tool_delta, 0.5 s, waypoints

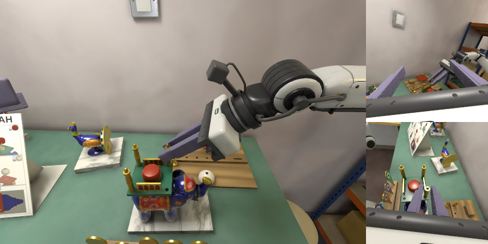R -35 257 258, -73 67 17, 23 0 97, 22. L -215 84 175, 71 7 71, 67 -38 -64, 128. Base. Camera 464, 0 56 83, 100 0 0

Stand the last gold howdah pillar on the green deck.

R519535465494500505507 L500500500 B500500500
